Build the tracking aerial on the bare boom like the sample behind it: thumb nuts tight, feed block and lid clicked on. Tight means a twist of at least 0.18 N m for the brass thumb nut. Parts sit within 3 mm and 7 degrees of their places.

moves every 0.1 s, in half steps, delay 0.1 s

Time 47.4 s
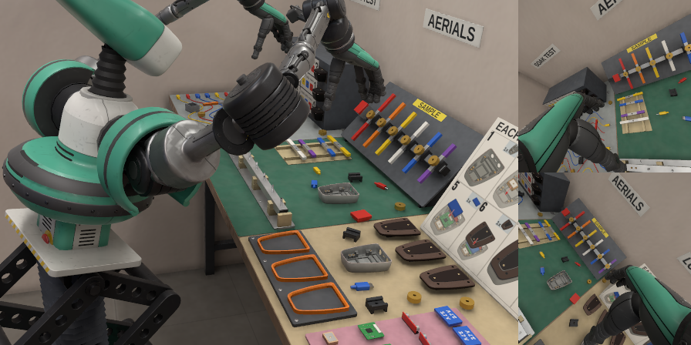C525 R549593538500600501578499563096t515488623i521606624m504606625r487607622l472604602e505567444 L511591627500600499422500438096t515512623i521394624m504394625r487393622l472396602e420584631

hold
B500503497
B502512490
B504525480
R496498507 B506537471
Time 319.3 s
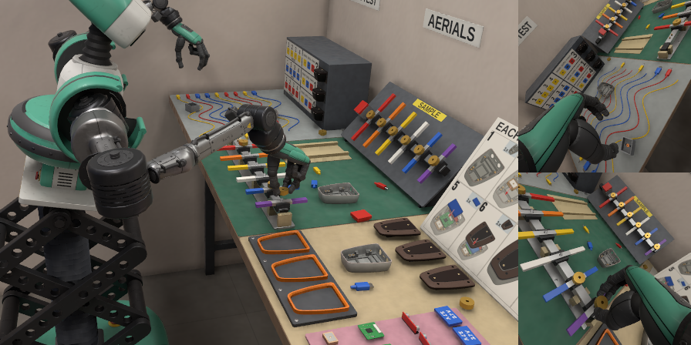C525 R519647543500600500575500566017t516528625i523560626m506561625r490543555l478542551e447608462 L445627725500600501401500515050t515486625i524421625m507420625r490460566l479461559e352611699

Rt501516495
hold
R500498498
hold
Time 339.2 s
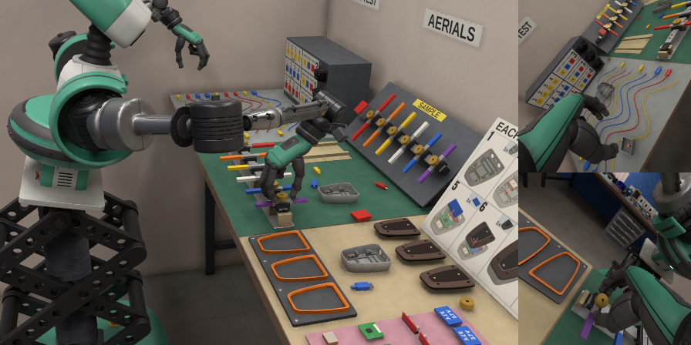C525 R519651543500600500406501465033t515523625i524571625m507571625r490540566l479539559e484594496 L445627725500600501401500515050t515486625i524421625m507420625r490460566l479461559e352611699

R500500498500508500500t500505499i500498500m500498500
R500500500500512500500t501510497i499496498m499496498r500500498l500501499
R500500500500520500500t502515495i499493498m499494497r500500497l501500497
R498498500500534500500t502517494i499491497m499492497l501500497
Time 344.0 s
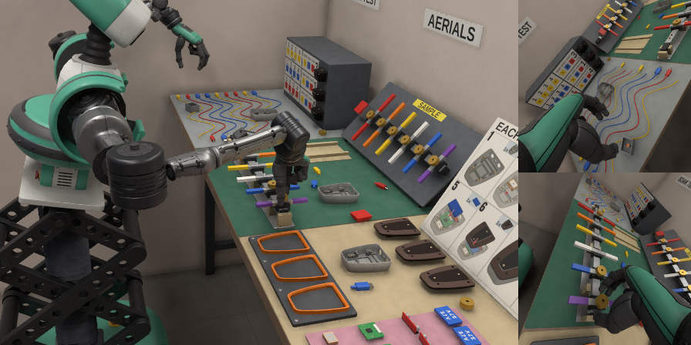C525 R519651542500600500501500600034t515523624i524571625m507571625r490540566l479539559e454605465 L445626725500600501401500515050t515486625i524421625m507420625r490460566l479461559e352611699

R502500502500384500500
R502498500500384498500
R500502502500384500500e573478576
R500502502498384500500
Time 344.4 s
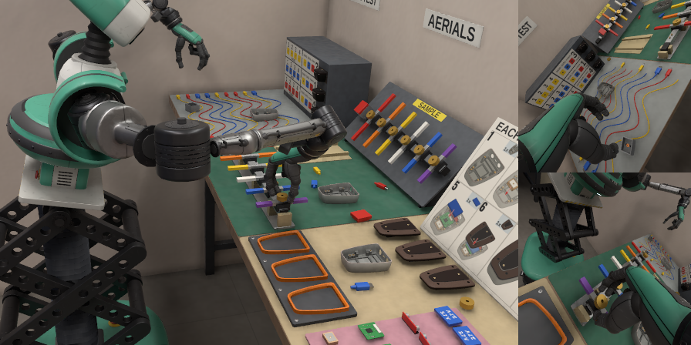C525 R519651542501600501426500567034t515523624i524571625m507571625r490540566l479539559e471599477 L445627725500600501401500515050t515486625i524421625m507420625r490460566l479461559e352611699

R502502502496384499500
R500502500498384500500e542488565
R500500500498388500500 Le500496500
R500498500498422500500
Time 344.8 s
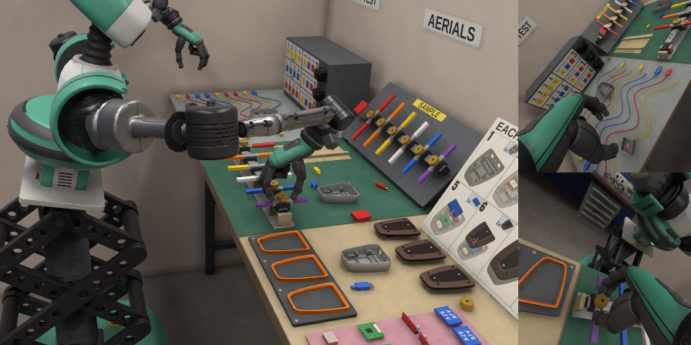C525 R519651542500600502401500489034t515523624i524571625m507571625r490540566l479539559e482596492 L445627725500600501401500515050t515486625i524421625m507420625r490460566l479461559e352612700

hold
R498502498498494500500
hold
hold
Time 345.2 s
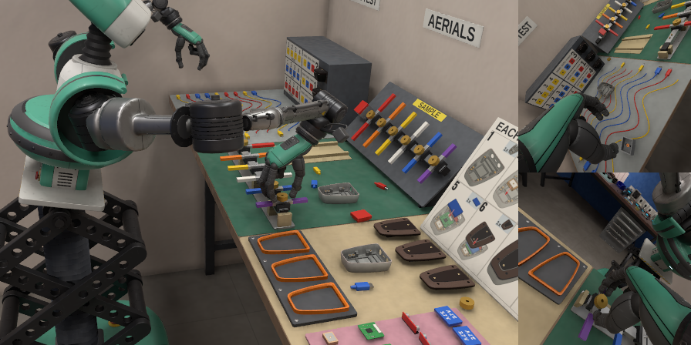C525 R519651543500600501406500465034t515523624i524571625m507571625r490540566l479539559e484594496 L445627725500600501401500515050t515486625i524421625m507420625r490460566l479461559e352611699

hold
R500500500500504500500t500504500i500495500m500497501
R500500500500506500500t500510500i500490500m500491501
R500500498500510500500t500502500i499499500m500499500
R500500498500516500500t501509498i499496499m499496498r500500499l500501499
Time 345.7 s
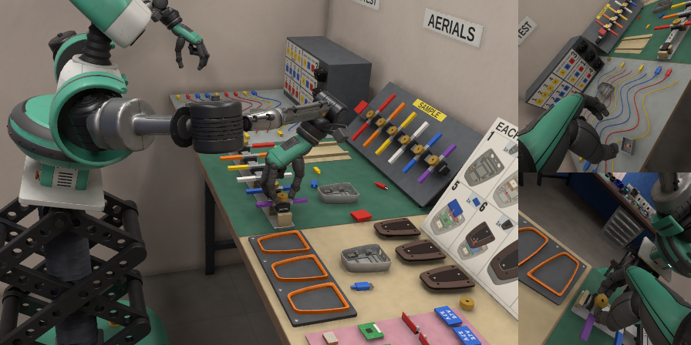C525 R519651543500600500405500468022t515528624i524565626m507566626r490540566l479539559e484595496 L445627725500600501401500515050t515486625i524421625m507420625r490460566l479461559e352611699

R500500500500530500500t500499500i500499500m500495500r500500501l500501500
R500500500500548500500t501505499i500496499m500496499r500499500
R500498498500576498500t501511497i499493498m500494498r500500498l501500498e483506467
R500498498500600498500t502519494i498491497m499492496r500500497
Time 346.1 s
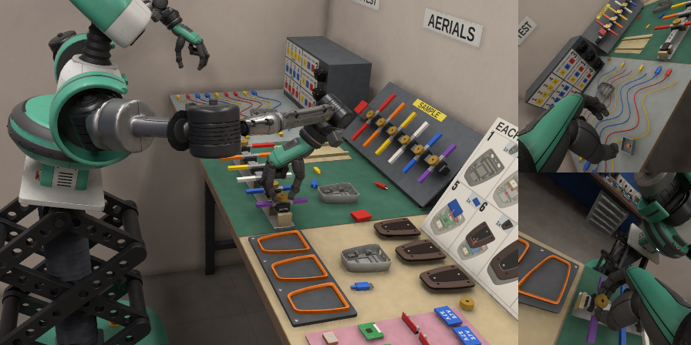C525 R519652542500600500400500496020t515529624i524564625m507565625r490540566l478540559e483596494 L445627725500600501401500515050t515486625i524421625m507420625r490460566l479461559e352611699

R500498498500614500500m499491496r500500497e452508432
R498498498502616500500i499491497m499490496r500500497l500500498
R498498500502616500500i499491498r500500497l500500498
R498498500500616500500r500500497l501501498
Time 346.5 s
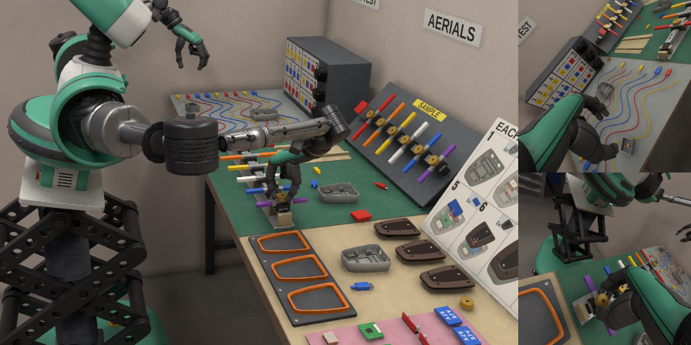C525 R519652542500600500429500570017t514531624i524563625m506564625r490540562l479540556e474598481 L445627725500600501401500515050t515486625i524421625m507420625r490460566l479461559e352611699

R498498498500616500500r500500497l501501498e416524428
R498498500500616498500
R498500500500612498500t503517495i498491497r500501497l500500498
R498500500500608498500
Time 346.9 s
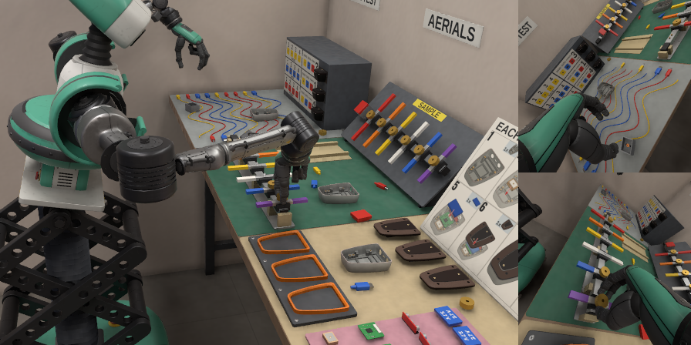C525 R519651542500600499506501600017t514531624i524563625m505563625r490540559l479540554e457603467 L445627725500600501401500515050t515486625i524421625m507420625r490460566l479461559e352611699

R498498502500604500500m501492497l500500498
R498500502500602500500
R498500502500602500500r499501499l500501499
R498500502500602500500
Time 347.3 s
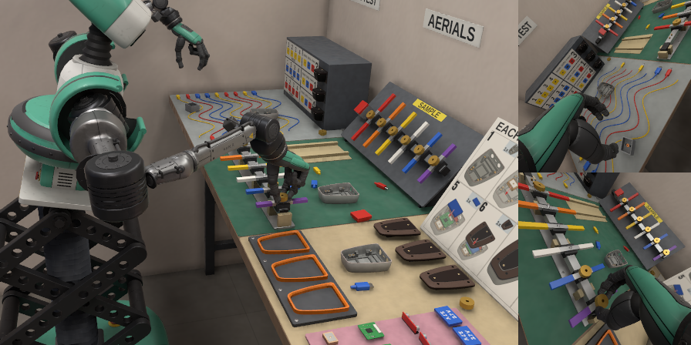C525 R518651542500600500573500568017t514531624i524563625m506563625r490541557l479540551e446609461 L445627725500600501401500515050t515486625i524421625m507420625r490460566l479461559e352611699

R500500502500604500500
R500500502500608500500t504517494r500502499
R500500502498614500500
R502500502498618502500
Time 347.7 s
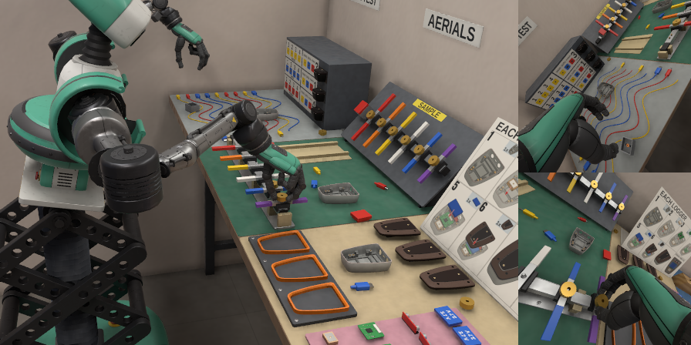C525 R518651542500600502600500498017t514531624i524563625m506563625r490542556l478541551e452606464 L445627725500600501401500515050t515486625i524421625m507420625r490460566l479461559e352611699

R502498502498618502500
R502498500498618502500e593436589
R502498500496604501500
R500496500496560501500
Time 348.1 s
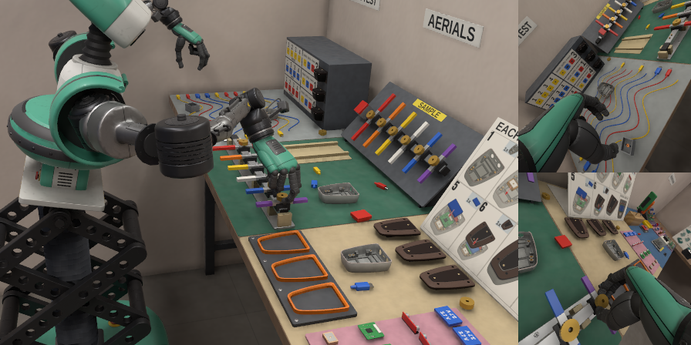C525 R519651543501600502565501424017t514531624i524563625m506563625r490543556l478541551e472597478 L445626725500600501401500515050t515486625i524421625m507420625r490460566l479461559e352611699

R498500500497520504500
R500498498498504502500
hold
hold
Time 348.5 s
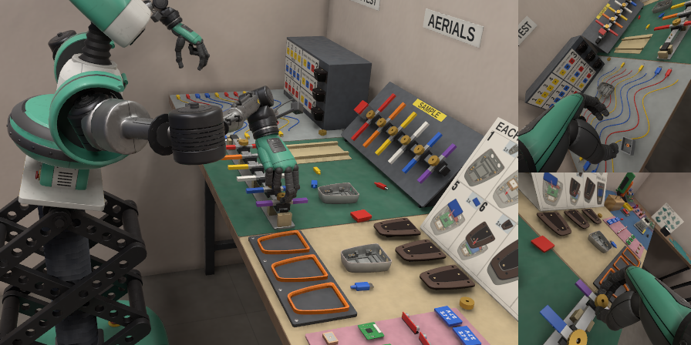C525 R518652543501600501551500414017t514531624i524563625m506563625r490543556l478541551e476594485 L445627725500600501401500515050t515486625i524421625m507420625r490460566l479461559e352611699

R500498500500496502500t503512497i499494499m500494498
R498498500500486500500t501503500i500499500m500499500
R498496500500464500500t500499500i500501500m500501500
R500496500500440500500t499499500m500501500e464506456
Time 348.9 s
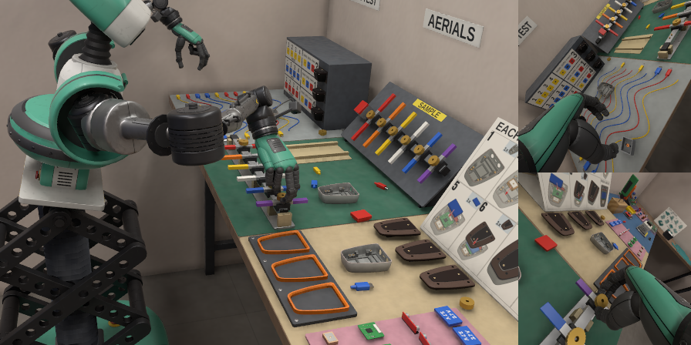C525 R518651543501600501557500418019t515530624i524564626m506564625r490543556l478541551e476594484 L445627725500600501401500515050t515486625i524421625m507420625r490460566l479461559e352611699

R500498500500414500500t499499499i500502499m500502499
R498500498500394500500t499498500i500503500m500502500
R496500497502386500500t500495500i500506500m500506500r500499502l500499502
R498498498502384500500t500495500r500497503l501497503
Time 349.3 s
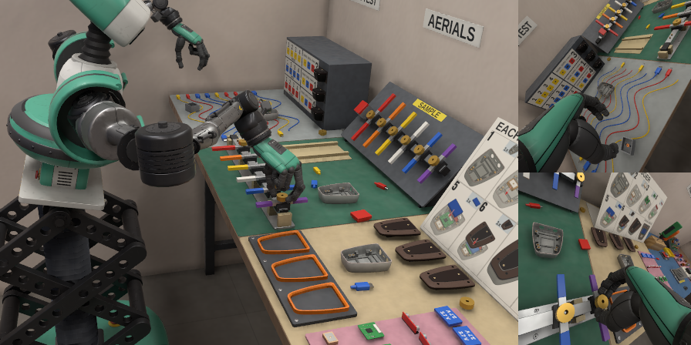C525 R518651543500600500595500470024t514528624i524566625m506567625r490543556l478541551e465599472 L445627725500600500401500515050t515486625i524421625m507420625r490460566l479461559e352611699

R498500498502388498500r500499505l500498505
R500500498502392498500i500502500r500499503e436538470
R500500498502396498500t501499500r500500502l500500502
R502498498502398500500r500500502l501500502
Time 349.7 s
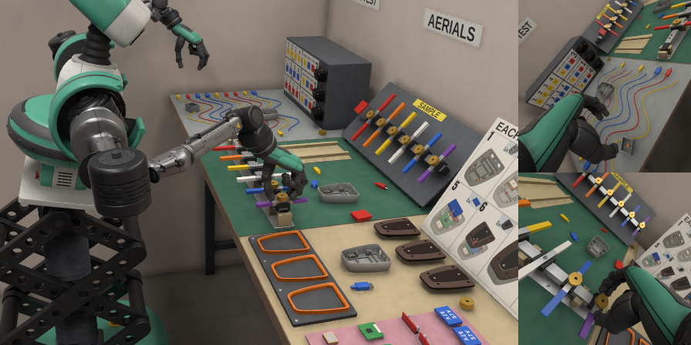C525 R518651542500600500588500548033t514523624i524571625m506571625r490541561l478539556e448608462 L445627725500600501401500515050t515486625i524421625m507420625r490460566l479461559e352611699

R502496498502398500500r500500502
R500498498502396500500r500500502
R500500500502394500500r500500502l500500502e551474522
R502500500502390500500r500500502
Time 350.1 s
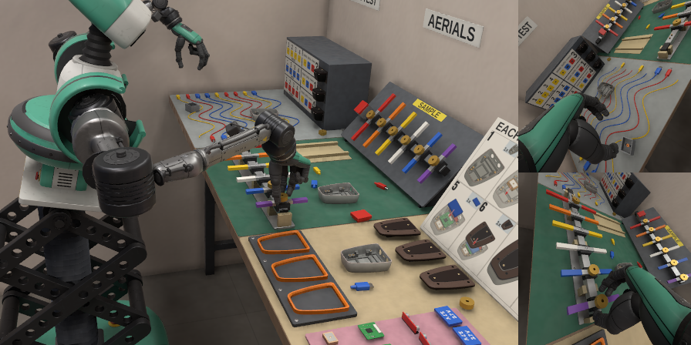C525 R518651542500600500531500595034t515523624i524571625m506571625r490541563l479539558e449608462 L445627725500600501401500515050t515486625i524421625m507420625r490460566l479461559e352611699

R504498501502386500500r500500502e579460549 Le498496498
R502502500500384500500
R502498502500384500500r500499501e584466570
R500502502500384500500
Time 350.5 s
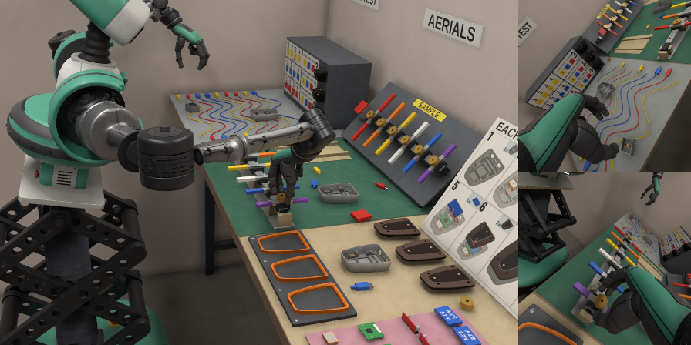C525 R519651542501600500451500587034t515523624i524571625m506571625r490541565l478539559e465600472 L445627725500600501401500515050t515486625i524421625m507420625r490460566l479461559e352611699

R502498500500384500500
R502500502498384500500e557482576
R500502502498384500500
R500500500498384500500e535486560
